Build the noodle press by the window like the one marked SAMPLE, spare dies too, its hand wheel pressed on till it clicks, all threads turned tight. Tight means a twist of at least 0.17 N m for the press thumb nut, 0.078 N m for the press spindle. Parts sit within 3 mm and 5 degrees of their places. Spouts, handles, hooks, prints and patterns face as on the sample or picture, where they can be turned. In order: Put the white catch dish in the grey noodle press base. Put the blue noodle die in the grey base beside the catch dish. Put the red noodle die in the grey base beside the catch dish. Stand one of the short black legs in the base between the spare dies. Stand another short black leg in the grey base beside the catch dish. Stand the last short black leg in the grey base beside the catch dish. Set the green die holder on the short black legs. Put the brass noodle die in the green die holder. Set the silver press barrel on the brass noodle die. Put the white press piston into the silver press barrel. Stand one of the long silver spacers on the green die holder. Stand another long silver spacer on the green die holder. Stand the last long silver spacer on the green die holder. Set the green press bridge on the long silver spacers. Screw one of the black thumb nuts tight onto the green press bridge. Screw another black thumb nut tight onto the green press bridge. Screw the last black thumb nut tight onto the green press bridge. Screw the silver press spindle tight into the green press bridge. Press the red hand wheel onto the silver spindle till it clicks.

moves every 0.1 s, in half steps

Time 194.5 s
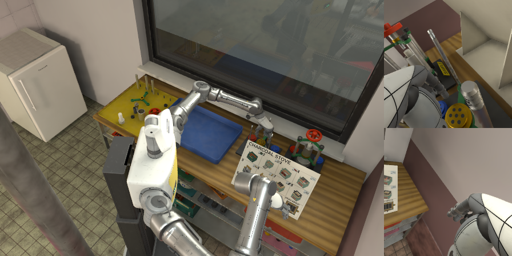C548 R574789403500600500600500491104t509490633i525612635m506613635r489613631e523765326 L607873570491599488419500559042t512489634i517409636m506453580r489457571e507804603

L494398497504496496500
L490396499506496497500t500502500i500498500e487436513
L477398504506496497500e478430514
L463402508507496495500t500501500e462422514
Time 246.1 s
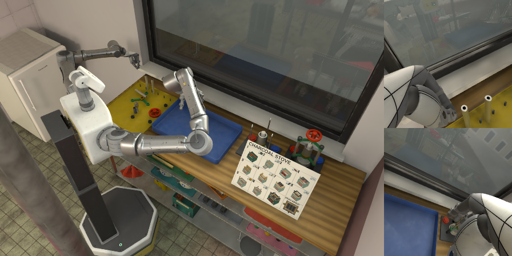C548 R494789561500600500581500558104t509490633i525612635m506613635r489613631e505765469 L396853724526593475432500427000t517456634i518443635m506453578r489457569e296793664

L501550438491504489500t499505500i499493501r500500503
L501568440489504487500t499505501
L501580452485502486500t499505500i499495500
L500590468486502484500t499507500i499493499
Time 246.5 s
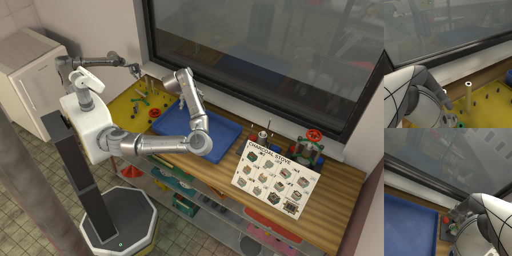C548 R494789561500600500581500558104t509490633i525612635m506613635r489613631e505765469 L397868713534588466430500428002t516463634i517436636m506453580r489457571e292800661

L498596482486504484500t498509500i499490500
L499594492487504487500t498509500i499489500
L500590496487504489500
L498576498491502491500
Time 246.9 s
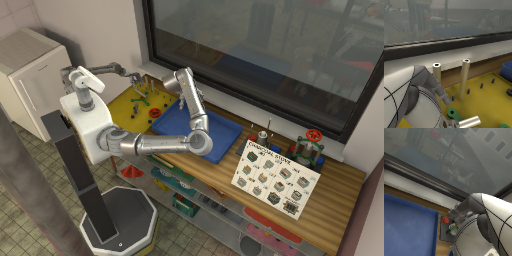C548 R494789561500600500581500558104t509490633i525612635m506613635r489613631e505765470 L397888711541580457428500431018t515473634i516424636m507453580r489457571e296819658

L498556498495502493500
L498530498
hold
hold
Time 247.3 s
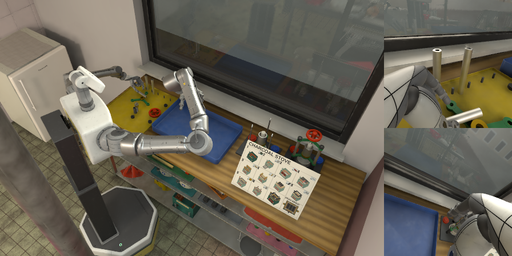C548 R494789561500600500581500558104t509490633i525612635m506613635r489613631e505765469 L397894711543579455428500431019t515474634i516424636m507453580r489457571e299827656

hold
L498514498
L498528500
L500532500
